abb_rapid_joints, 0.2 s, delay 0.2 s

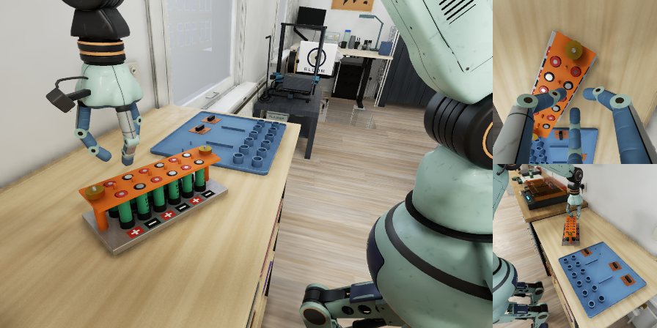R joints -19 27 82 -4 62 45, 509 179 122, 0 0 -100, 91 -41 0, 31, tips 0 -23 147, 20 11 146, -20 12 146. Torso joints 201. Base. Camera 168 508 353, 28 -83 -49, -93 -35 6
MoveAbsJ [-19.4,26.6,81.9,-3.9,61.8,45.1], vmax, fine, tool0;
g_MoveTo 30.7;
Set_thumb [0.0,-23.4,146.9];
Set_index [19.9,11.5,146.5];
Set_middle [-20.4,12.0,146.5];
Set_torso [201.4];
Set_base [0.0,0.0,0.0];

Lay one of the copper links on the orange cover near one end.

MoveAbsJ [-9.0,25.0,84.7,-2.1,60.0,17.7], vmax, fine, tool0;
g_MoveTo 31.1;
Set_thumb [0.0,-23.8,146.1];
Set_index [20.2,11.6,146.6];
Set_middle [-20.7,12.2,146.6];
Set_base [0.0,0.1,0.0];
